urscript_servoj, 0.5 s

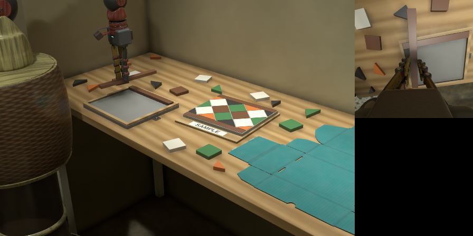R joints -6 9 41 111 0 18 2, 440 46 93, 1 0 -100, 8 -100 0, 22. Torso joints 287. Base. Camera -207 -1513 709, 44 79 -43, 86 -50 -5
servoj([-0.1106, 0.1594, 0.7112, 1.9441, -0.0028, 0.3130, 0.0372])
rq_move(213)
set_torso([0.287])
set_base([0.000, 0.000, 0.0000])

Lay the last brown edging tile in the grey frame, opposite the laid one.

servoj([0.0331, 0.0497, 0.7752, 2.0977, -0.0251, 0.2110, 0.5956])
rq_move(232)
set_base([0.000, 0.000, 0.0001])
